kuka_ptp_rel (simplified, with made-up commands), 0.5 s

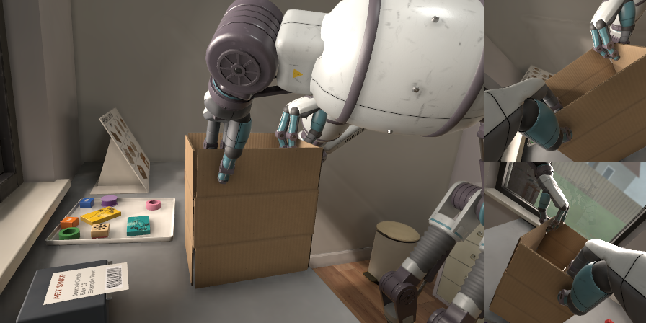R joints 65 23 -42 131 12 -110 51, 636 -33 1032, 18 0 -98, 98 -2 18, 0, tips 21 45 152, 29 63 154, 6 62 154. L joints 103 33 -75 65 120 -71 -66, 854 92 1026, 0 -18 -98, 1 98 -18, 0, tips 21 -47 152, 29 -65 154, 6 -66 154. Torso joints 467. Base. Camera 997 587 1177, -33 -91 -25, -94 32 7

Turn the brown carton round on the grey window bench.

R: PTP_REL {A1 -0.04, A2 0.12, A3 0.17, A4 -0.03, A5 0.36, A6 0.41, A7 -0.37}
R: SET_thumb({thumb_x -0.5, thumb_y -5.0, thumb_z 2.6})
R: SET_index({index_x -0.1, index_y 2.4, index_z 1.9})
R: SET_middle({middle_x -0.3, middle_y 1.6, middle_z 1.1})
L: PTP_REL {A1 -0.07, A2 0.35, A3 -0.03, A4 0.78, A5 -0.33, A6 0.43, A7 0.49}
L: SET_thumb({thumb_x -0.8, thumb_y 5.4, thumb_z 2.5})
L: SET_index({index_x 0.1, index_y -3.1, index_z 1.3})
L: SET_middle({middle_x -0.4, middle_y -2.4, middle_z 1.7})
